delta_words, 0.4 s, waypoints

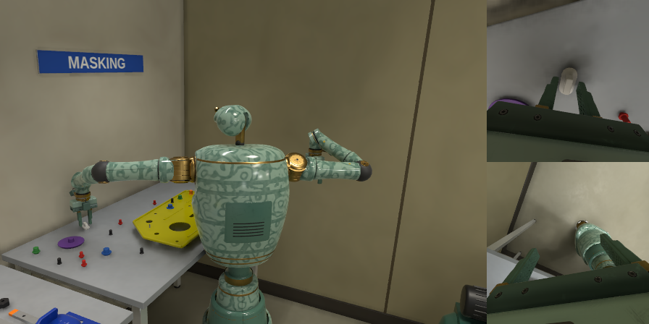R 374 553 1795, 1 100 -1, 37 -1 -93, 110. L -732 765 1639, 1 100 0, 75 0 66, 33. Base. Camera 794, 1 26 97, 100 -3 0

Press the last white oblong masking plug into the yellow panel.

R right 0 tipaway 0 L down 3 away 1 tipaway 0 close 33 B499500500
